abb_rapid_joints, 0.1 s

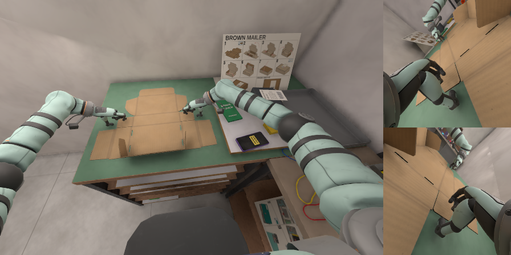R joints 67 40 -56 65 128 -64 -45, 597 -82 9, 3 20 -98, 15 97 21, 29, tips 13 11 90, 13 68 92, 5 37 62. L joints 55 50 -34 57 136 -88 -53, 590 270 8, 4 -21 -98, -19 96 -21, 28, tips 13 -11 90, 13 -67 91, 5 -37 63. Torso joints 210. Base. Head -8 44. Camera 161 -11 503, 59 -10 -80, -14 -99 2
T_ROB_R: MoveAbsJ [67.4,39.6,-56.0,64.7,128.3,-63.7,-45.0], vmax, fine, tool0;
T_ROB_R: g_MoveTo 28.7;
T_ROB_R: Set_thumb [13.1,10.9,90.5];
T_ROB_R: Set_index [13.0,67.6,91.6];
T_ROB_R: Set_middle [5.0,36.7,62.4];
T_ROB_L: MoveAbsJ [54.7,49.6,-33.8,57.4,135.5,-87.8,-52.9], vmax, fine, tool0;
T_ROB_L: g_MoveTo 28.3;
T_ROB_L: Set_thumb [13.0,-11.2,90.4];
T_ROB_L: Set_index [12.9,-67.4,91.4];
T_ROB_L: Set_middle [5.2,-36.7,62.9];
Set_torso [210.0];
Set_base [0.0,0.0,0.0];
Set_head [-7.9,43.9];

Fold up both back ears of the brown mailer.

T_ROB_R: MoveAbsJ [67.4,39.8,-56.1,65.1,128.2,-63.6,-44.6], vmax, fine, tool0;
T_ROB_R: g_MoveTo 29.0;
T_ROB_R: Set_thumb [13.0,10.5,90.5];
T_ROB_R: Set_index [13.1,67.8,91.6];
T_ROB_R: Set_middle [5.0,36.7,62.5];
T_ROB_L: MoveAbsJ [54.6,49.7,-33.8,57.5,135.6,-87.8,-52.8], vmax, fine, tool0;
T_ROB_L: g_MoveTo 28.5;
T_ROB_L: Set_thumb [12.9,-11.0,90.3];
T_ROB_L: Set_index [12.8,-67.7,91.1];
T_ROB_L: Set_middle [5.2,-36.7,62.5];
Set_base [0.0,0.1,0.0];
Set_head [-7.8,44.0];
